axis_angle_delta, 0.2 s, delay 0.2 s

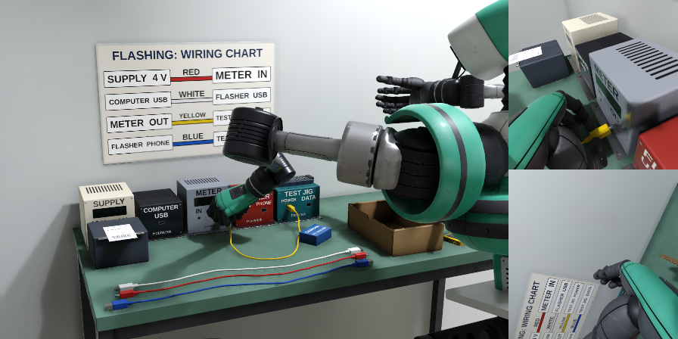R 502 5 377, 61 79 11, 75 -53 -39, 96, tips 15 -12 123, 21 106 124, 4 106 125, -13 107 122, -28 104 102. L 647 358 33, 47 0 -88, -8 -100 -4, 2, tips 20 -34 107, 19 -56 108, 7 -45 62, -10 -44 55, -23 -42 51. Base. Camera -684 803 527, 90 -36 -25, -37 -93 0

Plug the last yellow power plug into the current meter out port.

right position: 0.0 0.0 0.0
left position: 0.7 -0.1 0.2; rotation: 0.00 0.03 -1.00 2.0; gripper: 0.0; thumb: 0.1 -1.2 -0.7; index: 0.2 1.1 -0.7; middle: 0.0 0.0 0.0; ring: 0.0 0.0 0.0; little: 0.0 0.0 0.0
base: 0.0 0.0 0.0
